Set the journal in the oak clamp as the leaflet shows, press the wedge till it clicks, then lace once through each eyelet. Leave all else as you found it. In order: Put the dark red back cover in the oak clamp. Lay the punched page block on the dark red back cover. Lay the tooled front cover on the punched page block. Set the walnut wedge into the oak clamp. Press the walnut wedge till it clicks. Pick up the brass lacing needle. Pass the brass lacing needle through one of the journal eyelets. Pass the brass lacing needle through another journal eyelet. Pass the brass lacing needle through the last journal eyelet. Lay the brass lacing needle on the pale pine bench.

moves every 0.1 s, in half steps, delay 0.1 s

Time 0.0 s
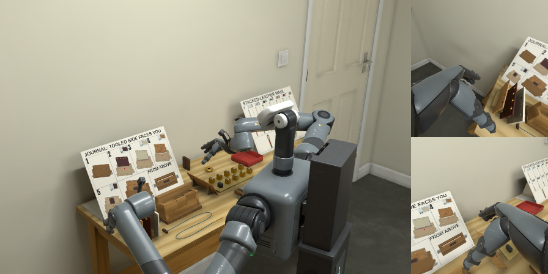C523 R502716701425566505504498600096t517487622i529606624m506607625r482607621e621677699 L439718583519568571597478495096t517513622i529394624m506393625r482393621e497729487

hold
R500496500 L500496500
R500488500e500488500 L500488500e500488500
R500478500e500476500 L500478500e502478499
R500468500e500464500 L500468500e502466499
R502460499e500462500 L502460499e500460500
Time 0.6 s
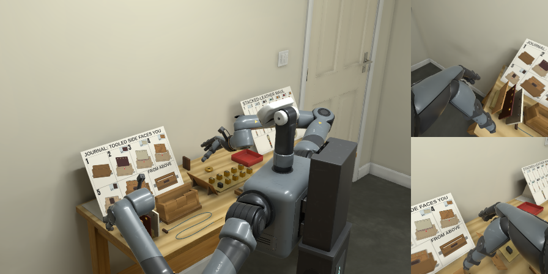C523 R501712701425566505504498600096t517487622i529606624m506607625r482607621e621674699 L438714583519568571597478495096t517513622i529394624m506393625r482393621e497727487

R502450499e502462499 L500450500e496454499
R500448500e502462499 L500446500e494454500
R500458500e500462500 L500456500e498460501
R500462500e500460500 L500462500e502462499
R500460500e500460500 L500462500e502462499
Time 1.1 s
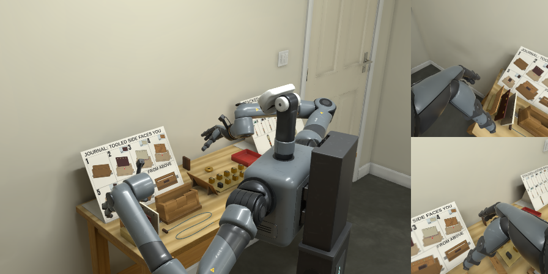C523 R502700701425566505504498600096t517487622i529606624m506607625r482607621e621664699 L439702583519568571597477495096t517513622i529394624m506393625r482393621e496715487

R500456500e500460500 L500458500e500458500
R500456500e500458500 L500456500e500458500
R500462500e500458500 L500460500e502460499
R500462500e500458500 L500460500e502460499
R500458500e500458500 L500460500e500458500
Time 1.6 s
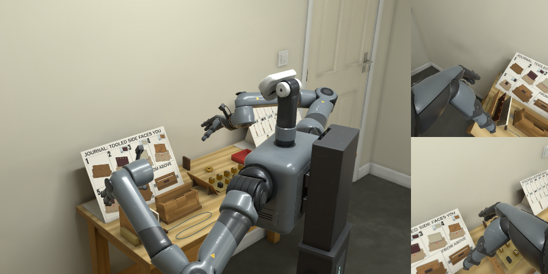C523 R502688701425566505504498600096t517487622i529606624m506607625r482607621e621652699 L438690583519568571597478495096t517513622i529394624m506393625r482393621e496704487

R500458500e500458500 L500458500e500458500
R500460500e500458500 L500460500e500460500
R500460500e500458500 L500460500e500460500
R500460500e500460500 L500460500e500460500
R500460500e500462500 L500460500e500462500
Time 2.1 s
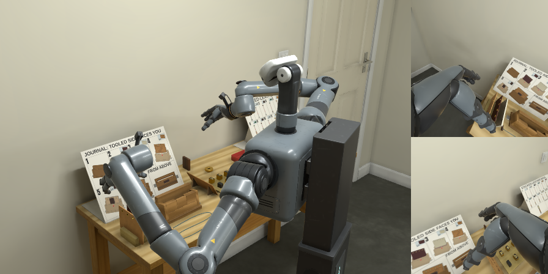C523 R502677701425566505504498600096t517487622i529606624m506607625r482607621e621641699 L438679583519568571597477495096t517513622i529394624m506393625r482393621e496692487

R500460500e500462500 L500460500e500462500
R500460500e500462500 L500460500e500462500
R500464500e500460500 L500464500e502462499
R500474500e498458501 L500474500e508468499
R500486500e498470501 L502486499e508480499
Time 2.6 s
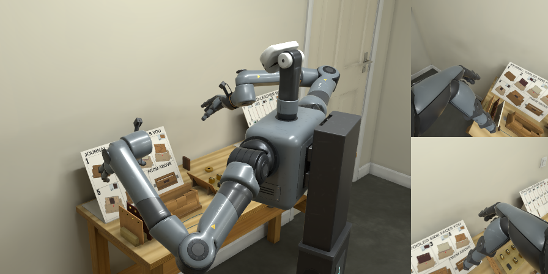C523 R502667701425566505504498600096t517487622i529606624m506607625r482607621e621630699 L438669583519568571597478495096t517513622i529394624m506393625r482393621e496682487

Re500488500
hold
R500498500
hold
L500498500
B500500502
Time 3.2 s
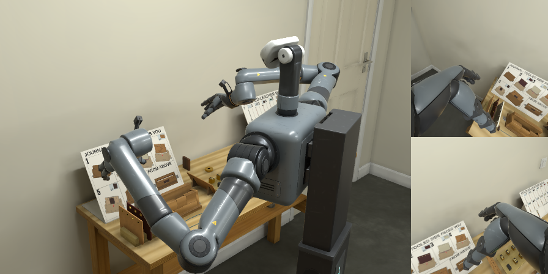C523 R502666701425566505504498600096t517487622i529606624m506607625r482607621e621627699 L439668583519568571597478495096t517513622i529394624m506393625r482393621e497679487

B501500510
B501500523
R497498499 B502500538
R497498497 L499500496 B503500550
B503500559
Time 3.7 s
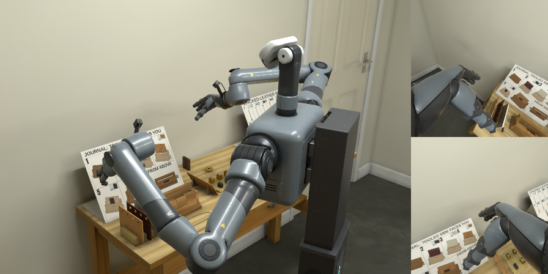C523 R492666696425566499496498600096t517487622i529606623m506607625r482607621e613626702 L438668573514568572597478503096t517513622i529394624m506393625r482393621e502679483

L499500496 B503500567
R499500498 B504500572
B505500575
B505500576
B504500574
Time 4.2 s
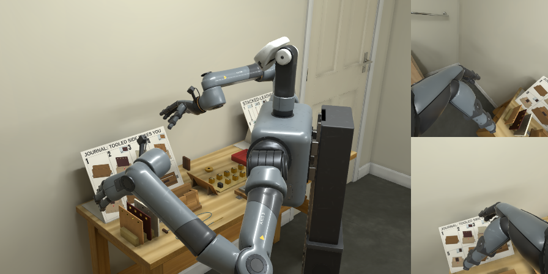C523 R462666671428566479470498596096t517487622i529606623m506607625r482607621e579625708 L443668538494568573593478528096t517513622i529394624m506393625r482393621e527679469

B504500569
B503500562
R503498501 B503500554
B502500542
R501500502 B502500529
